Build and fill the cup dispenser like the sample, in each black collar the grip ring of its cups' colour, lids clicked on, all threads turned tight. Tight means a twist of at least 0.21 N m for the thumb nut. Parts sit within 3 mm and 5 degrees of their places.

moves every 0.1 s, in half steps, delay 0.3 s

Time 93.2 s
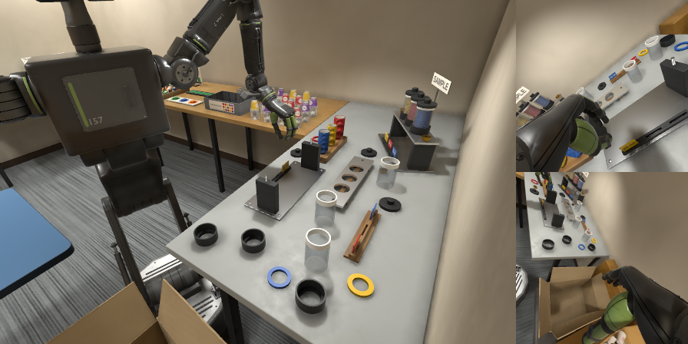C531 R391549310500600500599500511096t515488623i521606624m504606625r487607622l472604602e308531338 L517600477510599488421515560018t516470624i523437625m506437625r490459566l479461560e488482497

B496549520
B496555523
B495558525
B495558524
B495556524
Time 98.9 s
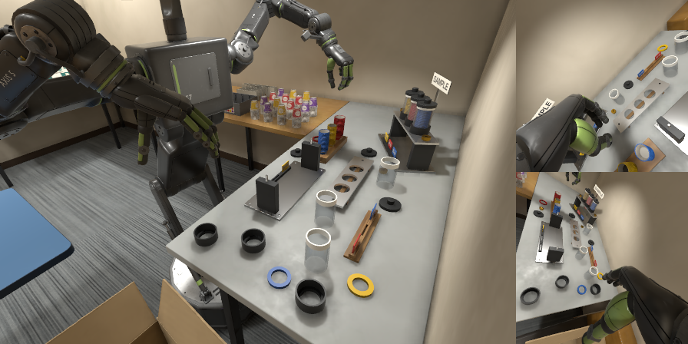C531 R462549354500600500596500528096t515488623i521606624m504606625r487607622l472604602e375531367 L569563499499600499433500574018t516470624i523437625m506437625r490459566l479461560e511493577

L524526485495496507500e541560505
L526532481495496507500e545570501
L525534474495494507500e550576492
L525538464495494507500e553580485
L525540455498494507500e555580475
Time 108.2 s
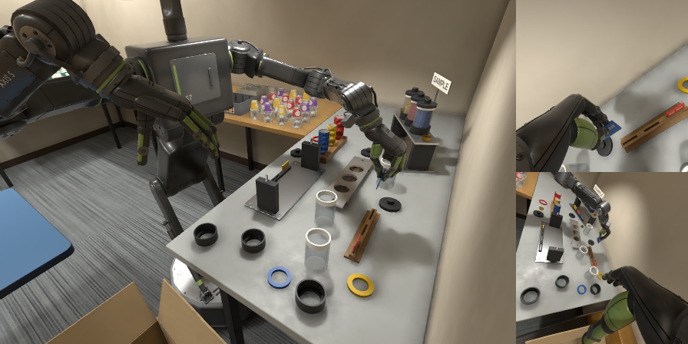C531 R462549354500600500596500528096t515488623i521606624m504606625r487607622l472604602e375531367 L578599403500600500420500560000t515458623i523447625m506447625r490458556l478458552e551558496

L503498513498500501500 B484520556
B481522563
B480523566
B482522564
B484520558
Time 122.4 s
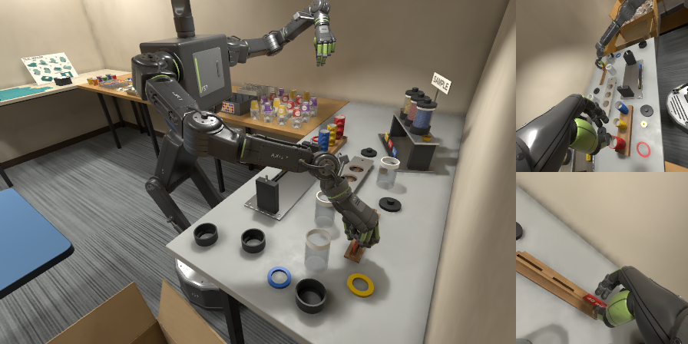C531 R557629374500600500582500442018t515531624i524563625m507563625r490540566l478539560e463560398 L562550549500600500498500600017t515469624i524437625m506437625r490460566l478461560e515537616

R500498497
Rt500506500i500495500m500494500
Rt500505500i500494500m500494500
Rt500505500i500495500m500494500
Rt500505500i500494500m500494500
R496494501t500501499i500497499m500499499
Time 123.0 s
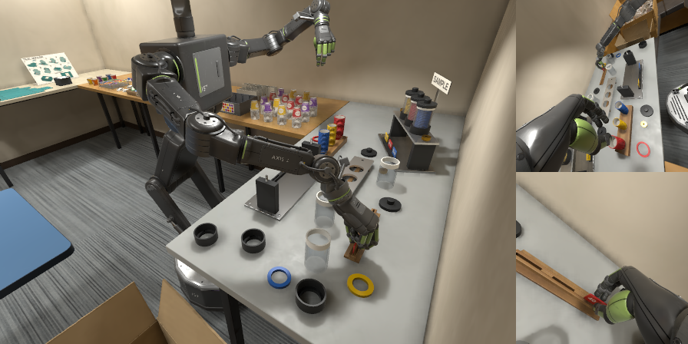C531 R557630374500600500582500442008t515536625i524559626m507558626r490540566l478539560e464560398 L562550549500600500498500600017t515469624i524437625m506437625r490460566l478461560e515537616

R496480501t503524489i497488495m499489493r500500499l501500498
R497464500t507544471i494479488m497479485r500500497l501500497e497480490
R496448498t511554455i492472482m497472479e497468484
R496436498t510552456m496473480r500500497l501500497
R497416500t510552457i492472482m496472480r500500497
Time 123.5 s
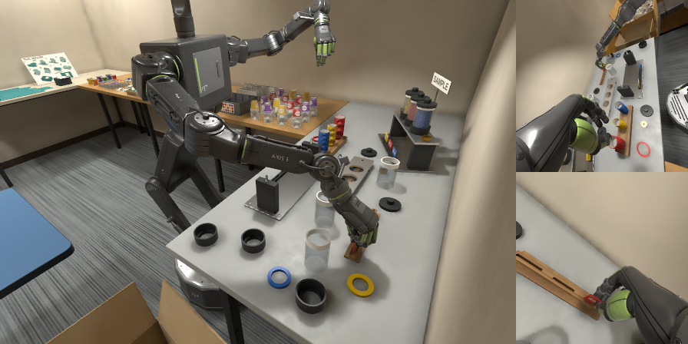C531 R557627374500600500582500442000t515540624i524553625m507553625r490540565l479539559e463558397 L562550549500600500498500600017t515469624i524437625m506437625r490460566l478461560e515537616

R496398501i492471482l501500498
R489392512t510551458r500500497l500500498
R482396528499500498500
R470416551r500501497l500500498e471458477
R457436570499500498500 Le503500497
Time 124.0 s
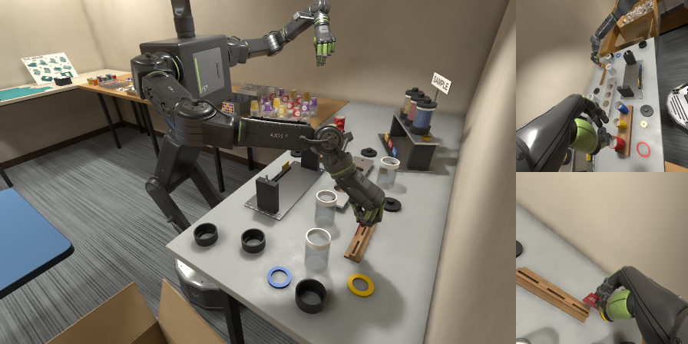C531 R557606374500600500582500442000t515542623i524553625m507553625r490540561l480539555e459547391 L562550549500600500498500600017t515469624i524437625m506437625r490460566l478461560e515537616

R450458583499500498500
R446472592499502498500r499501499l500501499
R444486596499502498500
R446492594
R446496594499500498500r500501499l500501499
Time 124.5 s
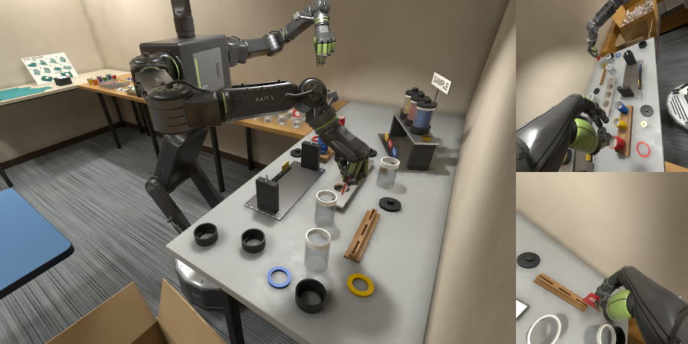C531 R548588389502600498582497442000t515542623i524553625m507553625r491540558l479539553e452539386 L562550549500600500498500600017t515469624i524437625m506437625r490460566l478461560e515537616

R446498597500500497500
R444500599500500497500e512502505
R444502599499502498500r500501499l500501499e525502511
R444502599499502498500e537506519
R444506596499500498500e543512524
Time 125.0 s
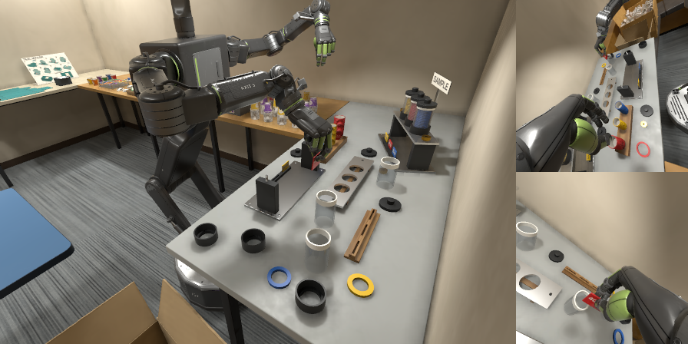C531 R532586417505600496581494442000t515542623i524553625m507553625r490542557l478541552e449540385 L562550549500600500498500600017t515469624i524437625m506437625r490460566l478461560e515537616

R444506596499500498500e553508529
R446508594e563496539
R447518593499502498500e573482551
R451532585e574472558
R460562567499500498500e566478557
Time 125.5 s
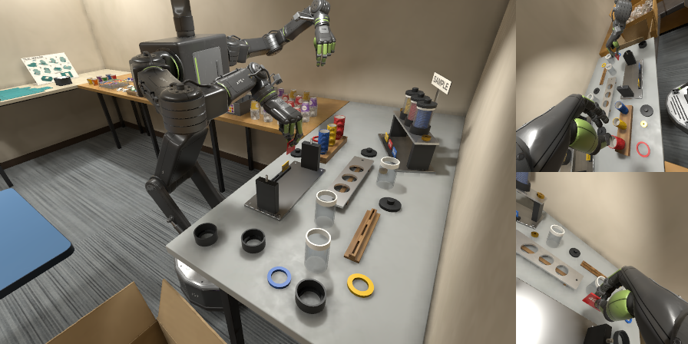C531 R519587440507600494580491441000t515542623i524553625m507553625r490542556l478542551e458541390 L562550549500600500498500600017t515469624i524437625m506437625r490460566l478461560e515537616

R473586543e553488555
R484602521e537510542
R494602505e519540526
R497588500e507550515
R496572498e503546513
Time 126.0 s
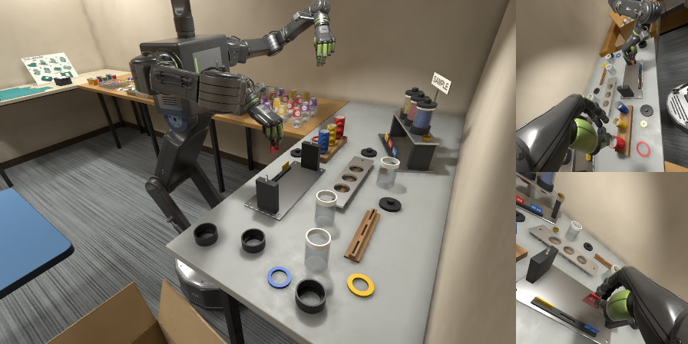C531 R507603461509599492580489441000t515542623i524553625m507553625r490542556l478542551e478538407 L562550549500600500498500600017t515469624i524437625m506437625r490460566l478461560e516537616

R497538500e502524509
R498512501
hold
hold
R496498498
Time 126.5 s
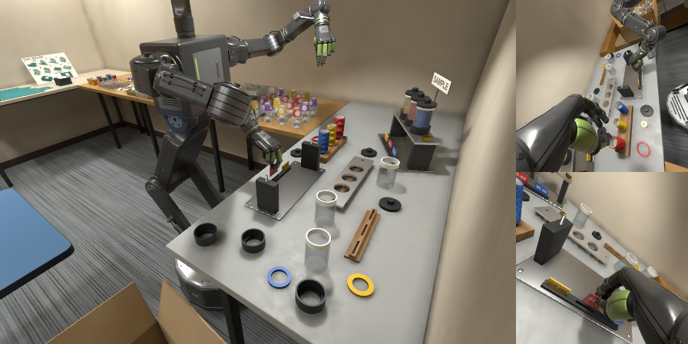C531 R507622461508599493580489440000t515542623i524553625m507553625r490542556l478542551e479547409 L562550549500600500498500600017t515469624i524437625m506437625r490460566l478461560e515537616

hold
hold
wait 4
R501502502494500502500
R504508505489498506500
R506510508488498507500
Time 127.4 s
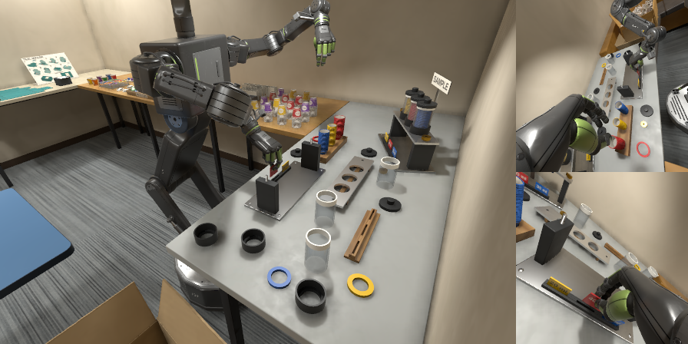C531 R507622461508599493580489440000t515542623i524553625m507553625r490542556l478542551e478547409 L562550549500600500498500600017t515469624i524437625m506437625r490460566l478461560e515537616

R505508506488498507500
R505506506487498506500
R502508506487500506500t510550459i492470481m497472479
R500508503493500504500
R497506500
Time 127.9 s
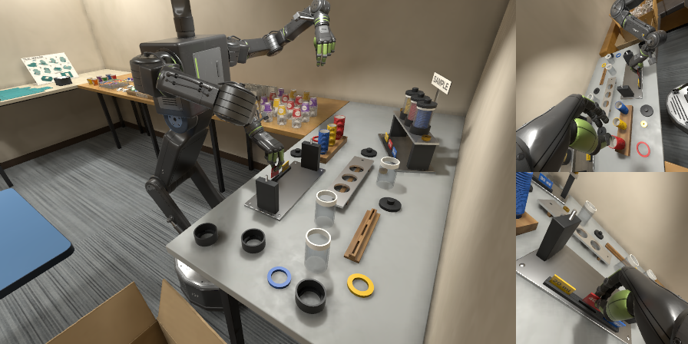C531 R508624462503599484581488442000t515542623i524553625m507553625r490542556l478542551e482548414 L562550549500600500498500600017t515469624i524437625m506437625r490460566l478461560e515537616

R497504500
R496502501
R494502502
R494504502
R496506501502500499500
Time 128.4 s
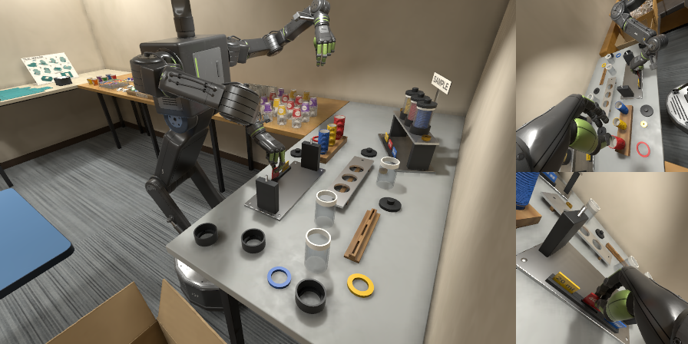C531 R509626462501598478581487443000t515542623i524553625m506553625r490542556l478542551e484550418 L562550549500600500498500600017t515469624i524437625m506437625r490460566l478461560e515537616

R497506500506500498500
R496508498512500493500
R495510497515498490500
R493512495517498489500
R493514495517500489500e469528466
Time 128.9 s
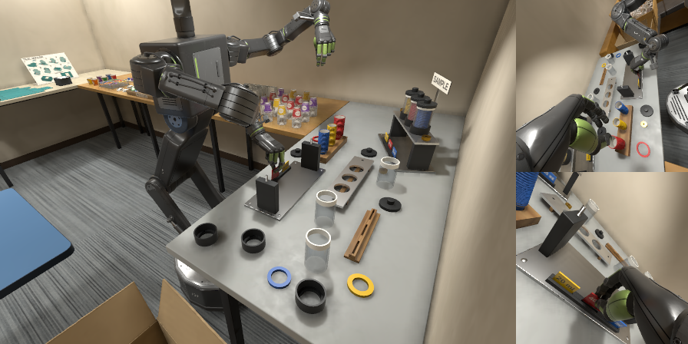C531 R509626462502598479581486443000t515542623i524553625m506553625r490542556l478542551e483550417 L562550549500600500498500600017t515469624i524437625m506437625r490460566l478461560e516537616

R493516495514500491500e473528473
R493518498e483522486
R494520499503500500500t511551458i493471482m497472480e494516499
R496522498
hold
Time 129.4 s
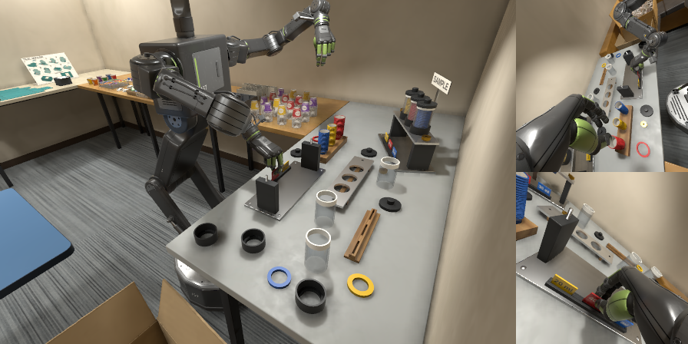C531 R508627462512599493580486441000t515542623i524553625m506553625r490542556l478542551e477553410 L562550549500600500498500600017t515469624i524437625m506437625r490460566l478461560e516537616

hold
R496512498
R494500499
R496490498501500502500
R497482500
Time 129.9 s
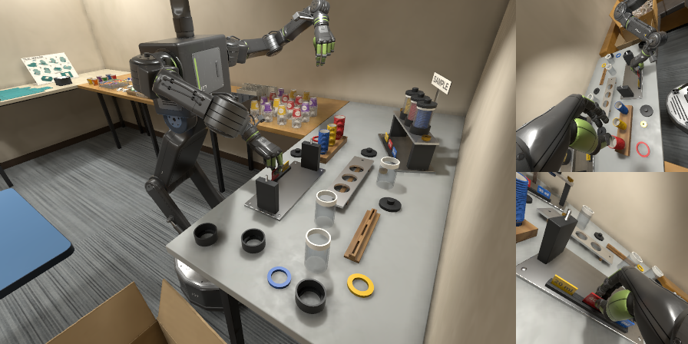C531 R508627462513599493580486441000t515543623i523553625m506553625r490542556l478542551e477554409 L562550549500600500498500600017t515469624i524437625m506437625r490460566l478461560e516538616

R497474500
R494474499
R496484498e504486502
hold
R500498500
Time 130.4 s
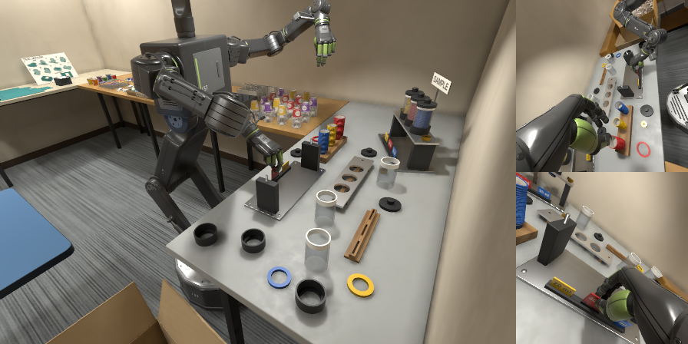C531 R508623462512599494580487441000t515542623i523553625m506553625r490542556l478542551e476552408 L562550549500600500498500600017t515469624i524437625m506437625r490460566l478461560e516537616

hold
hold
hold
hold
hold
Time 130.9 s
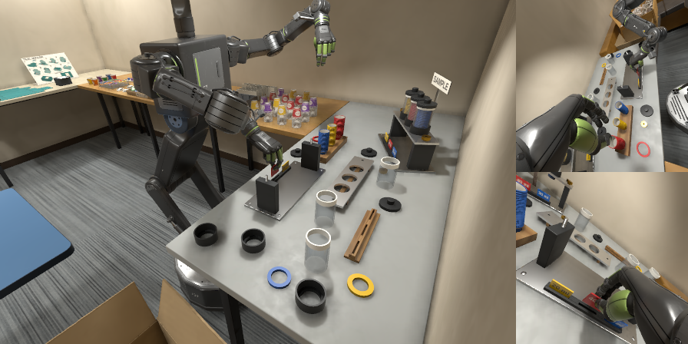C531 R508622462512599494580487441000t515542623i523553625m506553625r490542556l478542551e477551408 L562550549500600500498500600017t515469624i524437625m506437625r490460566l478461560e516537616

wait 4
R500502503492500506500
R502508506482500513500
R504512507477500514500
R504514507479500512500
R501512504488500507500
R497508500
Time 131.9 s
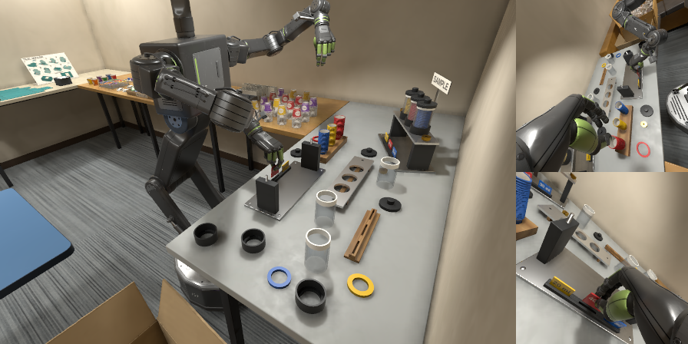C531 R508624462505598483581486443000t515542623i523553625m506553625r490542556l478542551e481552414 L562550549500600500498500600017t515469624i524437625m506437625r490460566l478461560e516537616

R496504498
hold
R496500501
hold
R497500500502498499500
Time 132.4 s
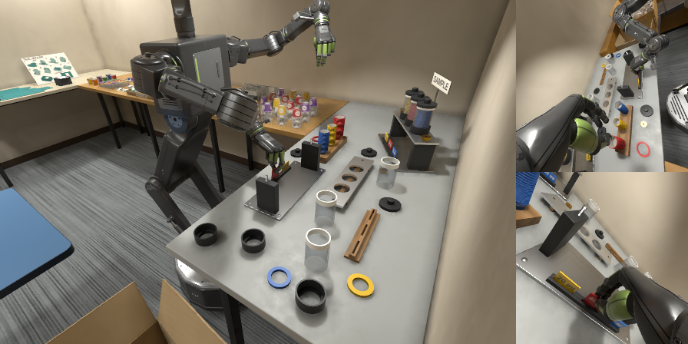C531 R508626463502598478581486443000t515542623i523553625m506553625r490542556l478542551e482553417 L562550549500600500498500600017t515469624i524437625m506437625r490460566l478461560e516537616

R499502498506498495500
R496502495512500493500
R495504494515500490500e486498480
R494504492514500488500
R492506494515500487500
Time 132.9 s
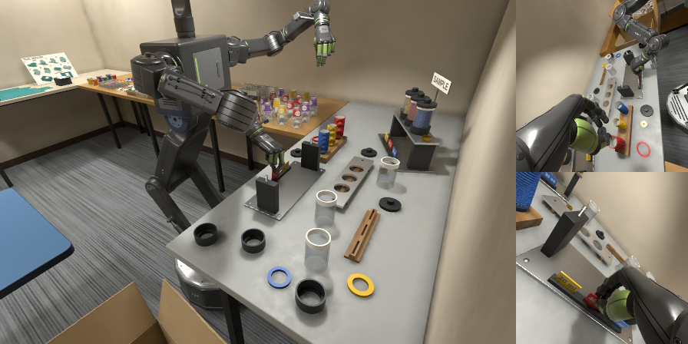C531 R509627463504598481581486444000t515542623i523553625m506553625r490542556l478542551e482554416 L562550549500600500498500600017t515469624i524437625m506437625r490460566l478461560e516537616

R493508495514500491500
R495508497
R496506498502500499500
R499504498
hold
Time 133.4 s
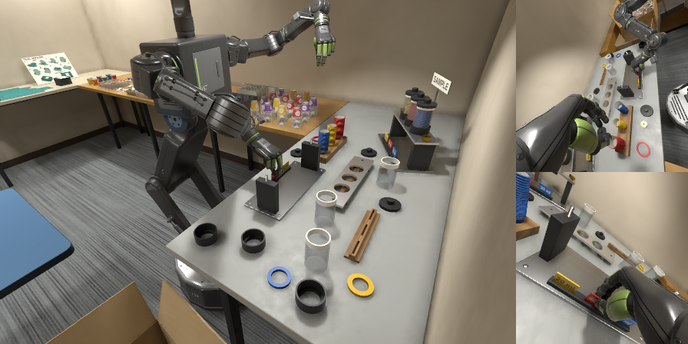C531 R508629462513599494580486442000t515542623i523553625m506553625r490542556l478542551e477554410 L562550549500600500498500600017t515469624i524437625m506437625r490460566l478461560e515537616

hold
hold
Lt500505501i500494502m500497501r500500501
Lt500518502i500480503m500486503r500504511l501501504
Lt500532501i498468501m499472503r498489540l501499527
Lt500537498i497467498m498465500r497454554l497476546
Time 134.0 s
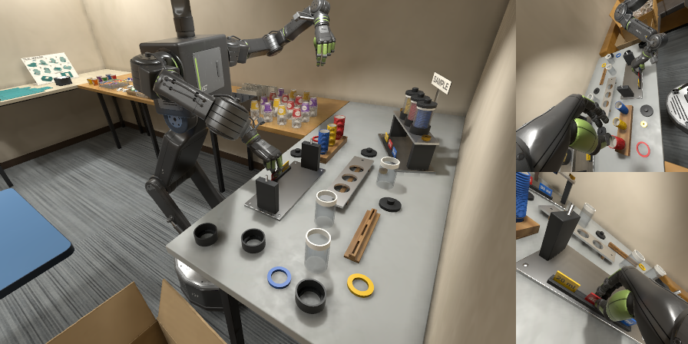C531 R508630462513599494580486442000t515542623i523553625m506553625r490542556l478542551e477555409 L562550549500600500498500600017t515469624i524437625m506437625r490460566l478461560e515537616

Lt500527496i498476496m498472498r497435542l492441539
Lm499482497r499450517l492438517
Lr501472500l497461498
Lr501488498l500484494
Ll500494497
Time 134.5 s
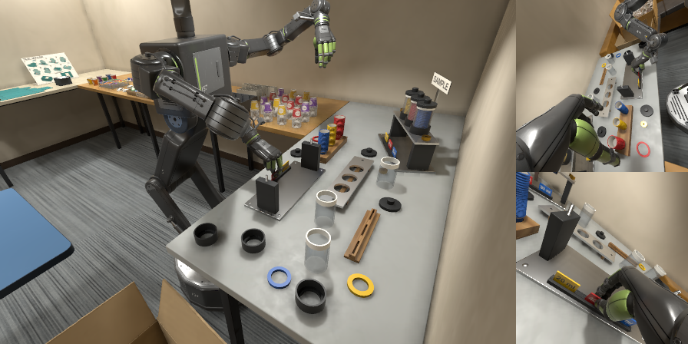C531 R508630462513599494580486442000t515542623i523553625m506553625r490542556l478542551e477555409 L562550549500600500498500600096t515510624i521397625m504399626r487412624l473424610e515537616

Lt500501500r500497499
hold
hold
hold
hold
R497498500t507543472i495477488m498478486 Lt500498501i500502501m500503500r500502500l500502501
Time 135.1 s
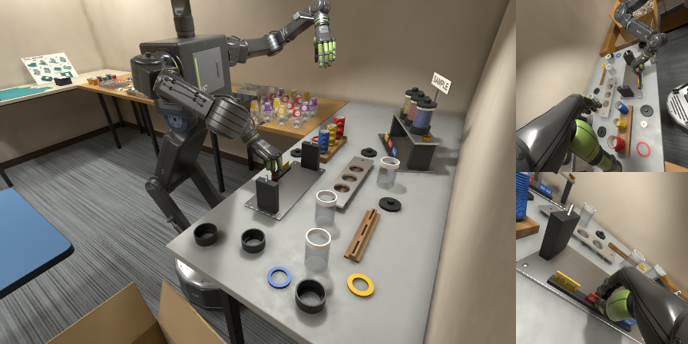C531 R508630462513599494580486442000t515542623i523553625m506553625r490542556l478542551e477555409 L562550549500600500498500600096t515512623i522395624m504394625r488393621l472396602e515537616

Rt502516493i498492497m499492496
R497496500t500499500i500501500m500501500 Lm500502500
R496492498t500497500i500503500m500503500 L498500494
R497472497t500496499i500505499m500505499 L500514472500494500500
R499450493t500489500i500510500m500510500r500500503l501498504e501466489 L504528445500486500500
R507428474500498500500r500499503l500499503e490440469 L508540425500478500500
R514416452501496502500t500494501i501504500m500504500r500498507l501498506e469426450 L511548413500476500500
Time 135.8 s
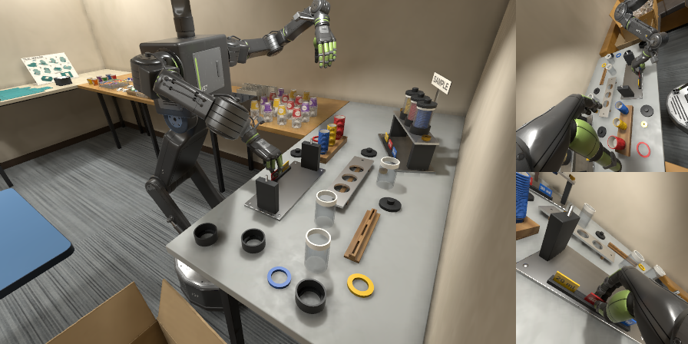C531 R507628462513599494580486442002t515539623i523556625m506556625r490542556l478542551e477555409 L562551548500600500497500600096t515510624i521397625m504396625r488395621l472398603e516537616

R518416433501496502500t500499501r500499504e450420440 L511552407500474500500
R521424425500494503500m500499500l500500503 L510552406499474498500
R524430420501494504500r500500502l500500502 L510552406499474498500
R525436414501494504500r500500502l500500502 L510554406500472500500
R522436411500492503500 L512554405500472500500e539526437
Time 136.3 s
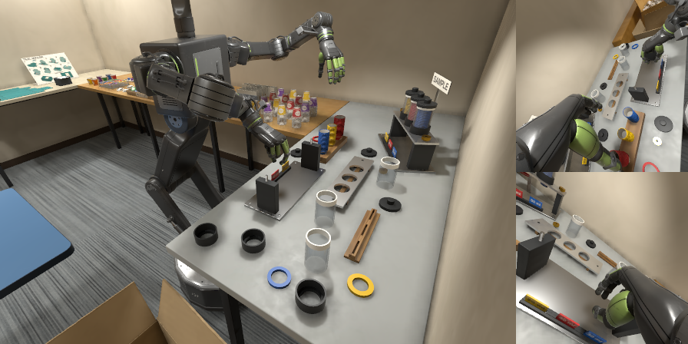C531 R511609451512599495582487444019t515530624i524563625m506563625r490541562l479539557e470539399 L566563526499600500476500597096t515510624i521397625m504396625r488395621l472398603e523542609

R518438412500488503500r500500502 L513554406500474497500e536524434
R510436411501484504500 L511554407500474497500
R498434413499478506500l501500501e399466472 L511556407499472498500
R486434418498472504500r500499501e396474478 L511556407499472498500
R475436422498468504500e395488483 L510556409502474499500
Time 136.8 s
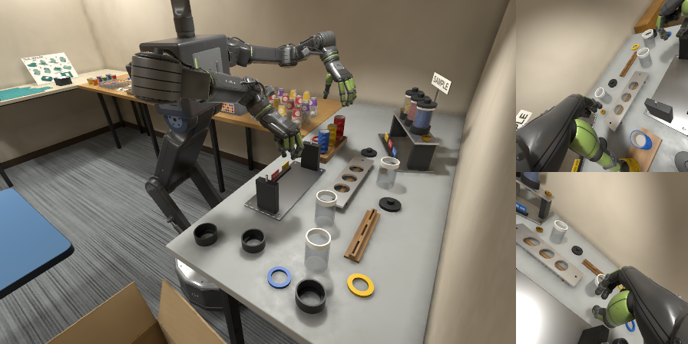C531 R518592428509600496587491451018t515530624i524563625m506563625r490541565l478539559e448524385 L569578501499600500453500589096t515510624i521397625m504396625r488395621l472398603e533549594

R464444431499464506500e401498491 L511556410502474499500
R460448442499462506500 L514556410499474498500
R455452452498462504500 L514558413499474498500
R453454459498462504500 L513558419500474500500
R449458464498460504500 L509562430502478499500
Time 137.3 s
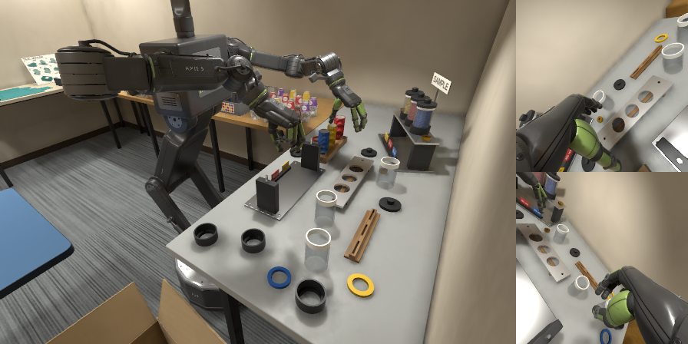C531 R513575407505600498597495478018t515530624i524563625m506563625r490540566l479539560e420519379 L573594476499600500433499574096t515510624i521397625m504396625r488395621l472398603e539557571

R450460468498460504500 L508562447500482497500
R447462471500462503500 L507560468499488498500
R449462473500462503500 L504560486
R449462473498462504500 L502556499
R449462473498462504500 L500548503
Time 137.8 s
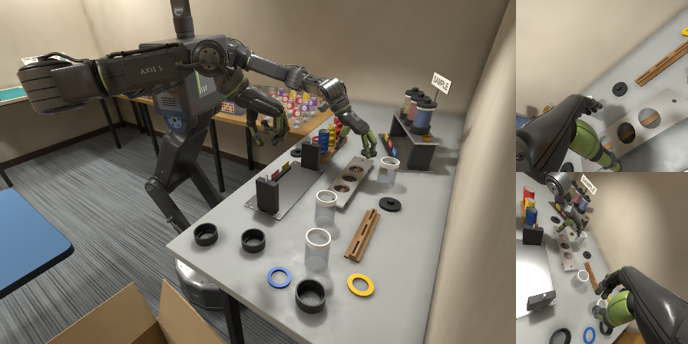C531 R499563394503600500599497516018t515530624i524563625m506563625r490540566l479539560e399525380 L576612455499600500420500559096t515510624i521397625m504396625r488395621l472398603e537566546

R447462471501462504500 L500528503
R450464471501462504500
R455466475500466503500
R465474483500474503500 L500498503e503492497
R480484491500486503500
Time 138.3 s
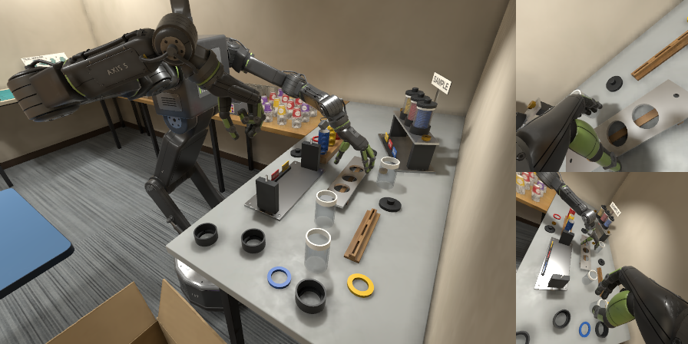C531 R485553386501600500587499550018t515530624i524563625m506563625r490540566l479539560e394527381 L576622455500600500419500559096t515510624i521397625m504396625r488395621l472398603e535571544

hold
hold
hold
hold
hold
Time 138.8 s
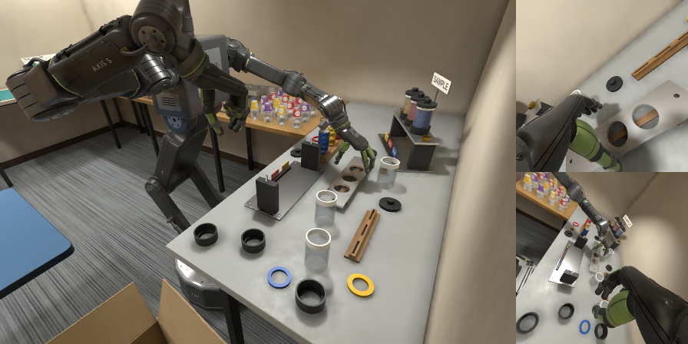C531 R480550383500600501580500560018t515530624i524563625m506563625r490540566l479539560e394526381 L576622455500600500419500559096t515510624i521397625m504396625r488395621l472398603e535570544

R499498506 L499498506
R502498506
L499498506
hold
R498498504
hold
L497504500
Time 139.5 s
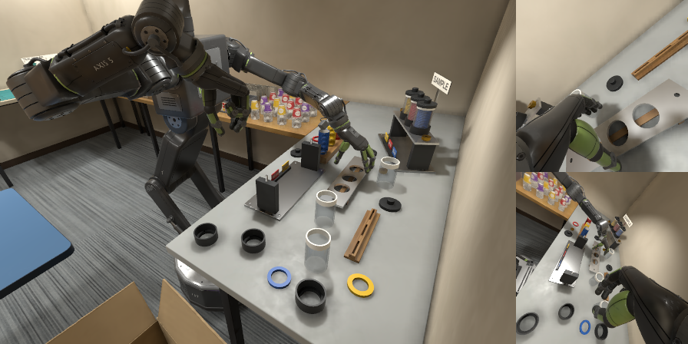C531 R481550383500600501580500560018t515530624i524563625m506563625r490540566l479539560e395526381 L576622455500600500419500559096t515510624i521397625m504396625r488395621l472398603e535570545

L495522497
L492536496502502499500
L494540499
L497538500
L498536501
L500524503
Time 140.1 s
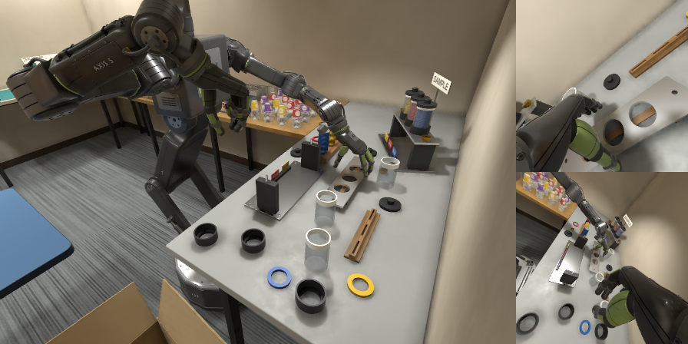C531 R481550383500600501580500560018t515530624i524563625m506563625r490540566l479539560e395526381 L575628454500600500420500560096t515510624i521397625m504396625r488395621l472398603e533573543

L498512504
hold
hold
hold
Lt500487501i500511500m500511500r500511500l501506503
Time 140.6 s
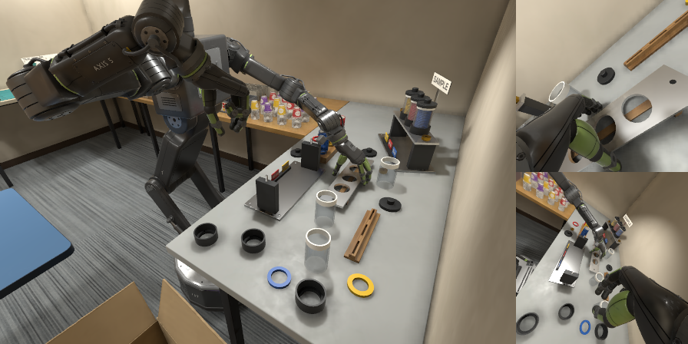C531 R481550383500600501580500560018t515530624i524563625m506563625r490540566l479539560e395526381 L575635454500600500420500560096t515510624i521397625m504396625r488395621l472398603e532575542

Lt500486501i500513500m500512500r500512500
L500496503i500511500m500512500r500512500
Lt500490501i499503501m500501500r500503500l500504502
Lt502464498i499515502m500506500
Lt504442488i499528500m500512500r500506500
Lt505439484i499534498m500516499r500510500
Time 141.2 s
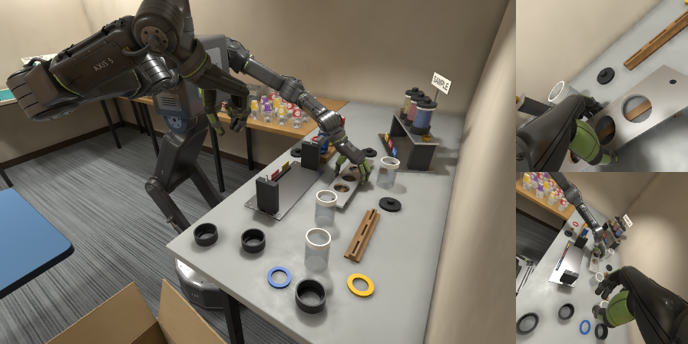C531 R481550383500600501580500560018t515530624i524563625m506563625r490540566l479539560e395526381 L575635454500600500420500560077t515499625i521407626m504407625r488407621l472404606e532575542

Lt504439482i499537497m500518498r500511500
Lt505438478i499539495m500521497r500512500l500502501
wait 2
L498476501
L494450502
L482416500t503438479i500538496m501519498
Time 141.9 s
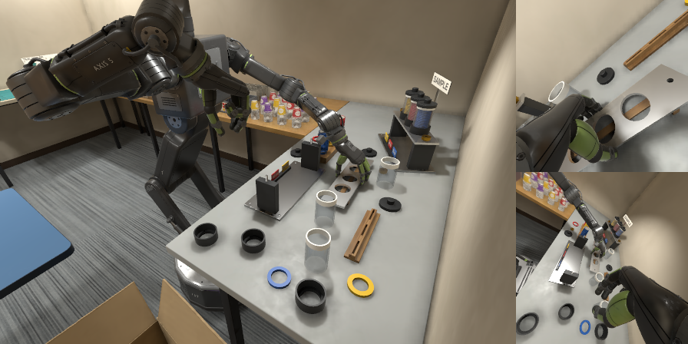C531 R481550383500600501580500560018t515530624i524563625m506563625r490540566l479539560e395526381 L575635454500600500420500560073t516495625i520407626m503407625r487407621l472408608e532575542

L466398500t501442482i500534497m501517498r501510500e520464512
L451392497t500449487i500530498m501515499r501509501e521462506
L441400497t498457491i500525499m501512499r501507501e516468500
L429406496t497466495i501520500m501510500r501506501e511474494
L425410497t496475498i501515501m501507500r501504500e508474488
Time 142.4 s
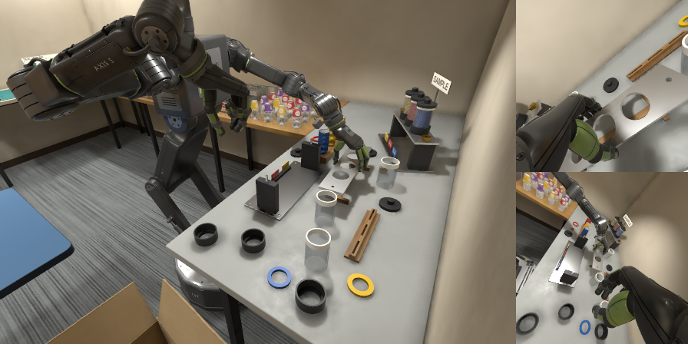C531 R481550383500600501580500560018t515530624i524563625m506563625r490540566l479539560e394526381 L569615454501600500420500560073t517494625i520406626m503406625r487407621l472408608e536569545

L417420497500500503500t497485500i501510501m501505500r501503500e506478479
L408434496t499475498i500516500m500508499r500505500e503484472
L397456495t503455492i499525499m500513499r500508500e496494467
L390478495500498500500t506437481i499534496m500518498r500510500e488506461
L395502496t506438481r500510500e484514459
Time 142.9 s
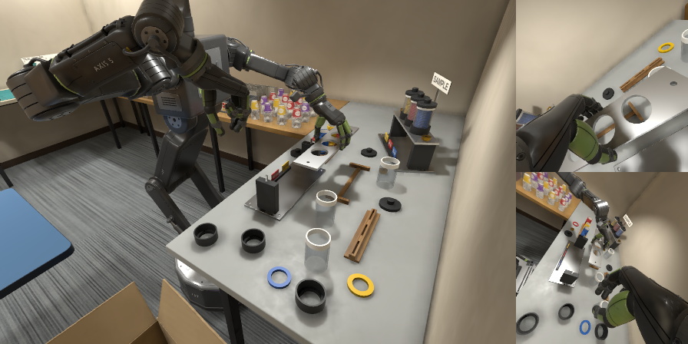C531 R481550383500600501580500560018t515530624i524563625m506563625r490540566l479539560e395527381 L548594452500600500420500559075t512497625i522408626m505406625r488406622l472408608e538563543

L405518496501500502500i499535496m500519498l500502501
L438532500t506441482i499534496
L471538503t506443483
L493526504t505446485i499532497m500517498
Lt503450488i499530498m500516499r500509500
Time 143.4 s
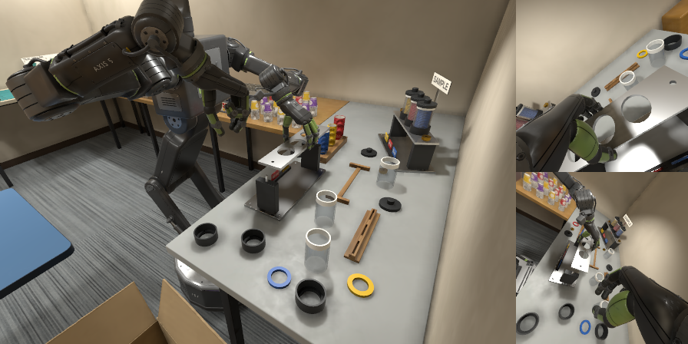C531 R481550383500600501580500560018t515530624i524563625m506563625r490540566l479539560e395526381 L523596451500600500419500559073t514495625i522408626m504407625r488406621l472409609e534568534

L498496501t502456491i499525499m500513499r500508501
Lt500465495i500520500m500511500r500507501
Lt500473498i500515500m500508500r500505500
Lt499478499i500513501r501504500
Lt499476498i500514500
